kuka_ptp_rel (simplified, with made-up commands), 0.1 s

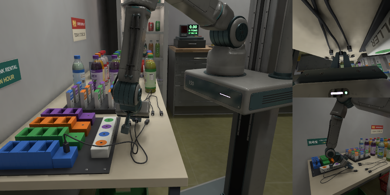R joints -7 59 7 108 -45 62 -7, 431 -40 29, -37 -64 -67, 86 -51 1, 12. Torso joints 591. Base. Camera 706 685 357, -38 -87 -30, -92 40 0

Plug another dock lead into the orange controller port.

PTP_REL {A1 1.40, A2 -3.19, A3 0.75, A4 2.08, A5 0.50, A6 -2.62, A7 -0.04}
GRIP(0.0)
